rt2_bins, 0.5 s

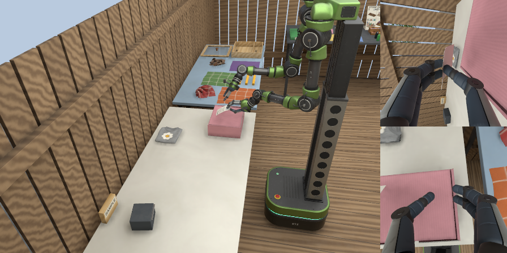R 604 -123 189, 49 0 -87, -1 -100 0, 35, tips 0 -26 146, 12 25 146, -12 25 146. L 552 53 209, 98 -2 -20, -20 3 -98, 0, tips 0 6 145, 12 -7 146, -12 -6 146. Base. Camera 314 1855 1299, 24 -79 -56, -97 -24 -7

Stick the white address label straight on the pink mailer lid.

0 141 133 119 129 153 128 184 128 128 128 128 128 128 128 128 128 125 96 106 130 129 125 255 128 128 128 128 128 128 128 128 128 128 128 128
